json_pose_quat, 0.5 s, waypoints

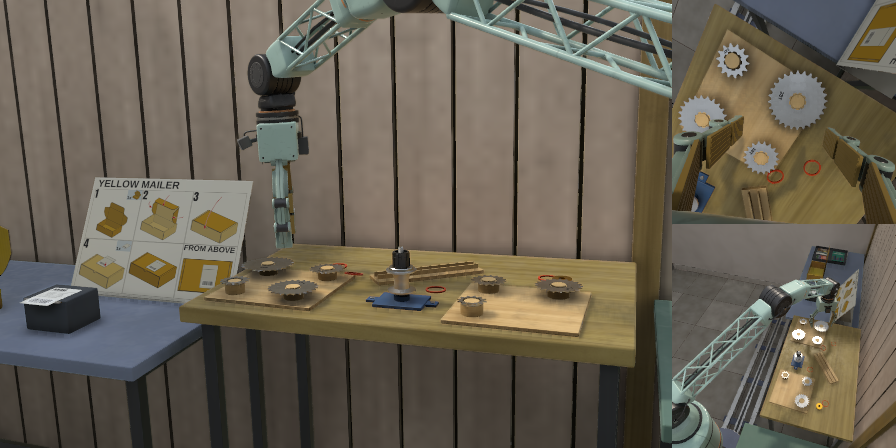R 940 -532 101, -2 1 -100, 38 -92 -2, 129. Base. Camera 228 912 463, 37 -90 -21, -93 -37 -4
{"arm": {"position": [0.940, -0.532, 0.101], "rotation": [0.006, -0.981, -0.194, 0.011], "gripper": 0.129}, "base": [0.000, 0.000, 0.000]}

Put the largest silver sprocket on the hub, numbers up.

{"arm": {"position": [0.987, -0.534, 0.068], "rotation": [-0.002, -0.974, -0.227, 0.001]}}
